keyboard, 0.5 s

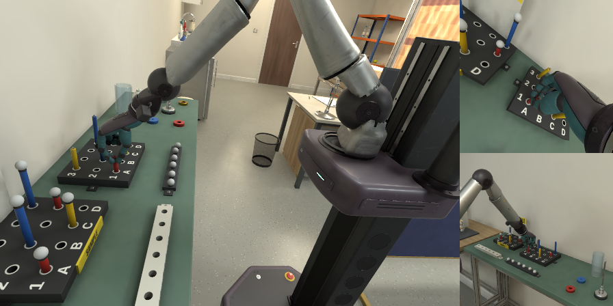R -244 366 567, 0 100 0, -99 0 -10, 1, tips 16 43 123, 22 58 123, 4 61 122, -10 40 66, -22 39 59. Base. Camera 1283, 7 47 88, 99 -15 0

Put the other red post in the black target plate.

> f11 x1
